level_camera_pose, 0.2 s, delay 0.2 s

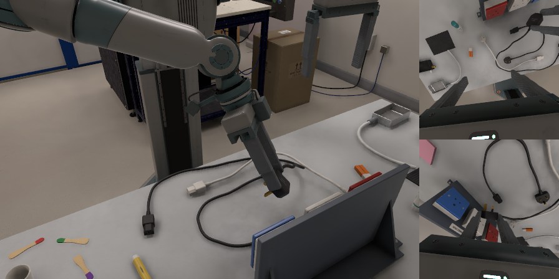R 116 414 464, 43 87 -23, 28 12 95, 47. L 276 278 685, 0 100 0, -95 0 -32, 128. Camera 584, -2 57 82, 100 3 0
R529603366543587477528512595047 L569570421500600500405500468128

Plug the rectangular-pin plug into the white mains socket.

R531601366578561485483542589037
